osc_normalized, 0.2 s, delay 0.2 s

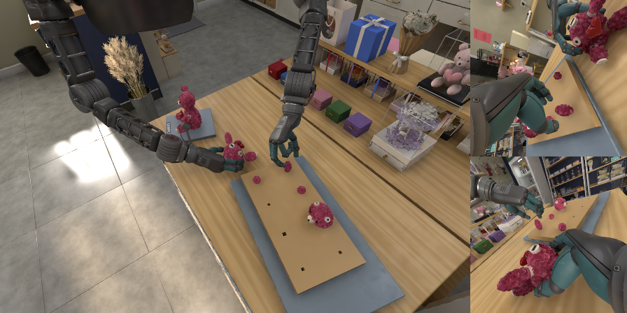R 365 211 37, -45 68 -58, 83 55 0, 75, tips 15 1 124, 24 90 126, 6 93 125, -10 43 55. L 460 384 101, 46 25 -85, -48 88 0, 42, tips 15 -18 124, 24 -75 125, 6 -76 125, -10 -40 66. Base. Camera 929 211 729, -63 1 -78, 13 99 -9

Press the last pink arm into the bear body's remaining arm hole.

[0.000, 0.000, 0.000, 0.000, 0.000, 0.000, -0.26, 0.000, 0.000, 0.000, 0.000, 0.000, 0.000, 0.000, 0.000, 0.000, 0.000, 0.000, 0.000, -0.001, 0.000, -0.058, 0.002, -0.006, 0.000, 0.12, 0.000, 0.000, 0.000, 0.000, 0.000, 0.000, 0.000, 0.000, 0.000, 0.000, 0.000, 0.000, 0.000, 0.000, 0.000]
